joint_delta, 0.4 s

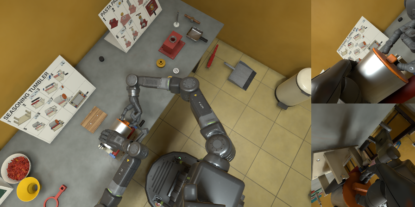R joints 62 45 -72 62 145 -96 141, 464 -180 136, 13 99 0, -88 12 -46, 36, tips 14 22 124, 23 72 126, 6 73 125, -10 40 62, -22 40 56. L joints 65 5 -83 102 6 -101 73, 476 -69 137, 33 16 -93, -94 13 -31, 96, tips 14 11 123, 20 -105 123, 3 -103 126, -13 -104 122, -28 -105 101. Torso joints 282. Base. Camera 214 -53 1225, 14 -25 -96, -89 -46 -1

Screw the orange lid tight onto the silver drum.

R500503501498500496498499t501500500i500499500m500499500r500500503l501500504 L496500498494501501503490t503474504i500518504m500514501r500506501
